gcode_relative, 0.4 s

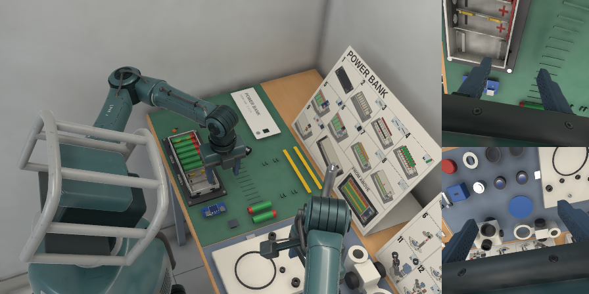R 376 -178 270, 0 0 -100, 0 100 0, 110. L 375 260 56, 0 0 -100, 100 -1 0, 63. Base. Camera 85 -511 1125, 23 61 -76, 93 -36 -1

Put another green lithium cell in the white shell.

T2 G91 G1 X48.0 Y-73.4 Z0.2 A0.0 B-0.2 C-0.5 S75.8
